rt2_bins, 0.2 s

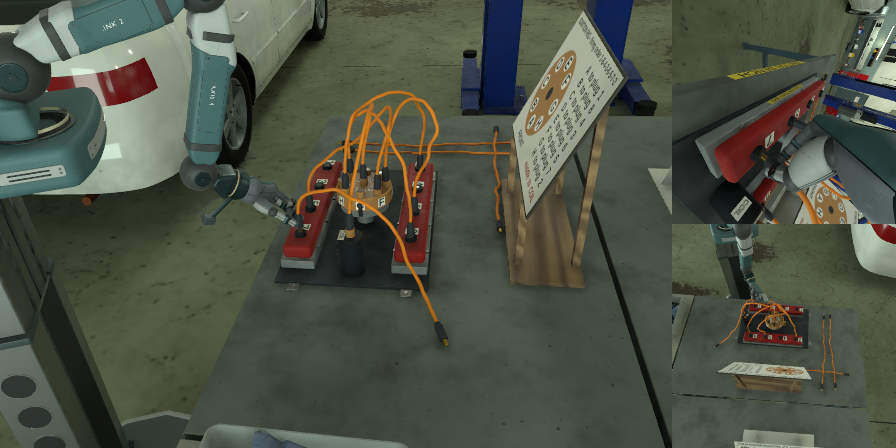R 499 43 956, 70 -49 -53, 42 87 -25, 2, tips 23 35 124, 16 58 126, 7 45 63. Base. Camera 389 -1073 1660, 14 83 -55, 97 -22 -7

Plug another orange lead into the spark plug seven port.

0 128 128 126 128 128 128 255 128 128 128 128 128 128 128 128 128 128 128 128
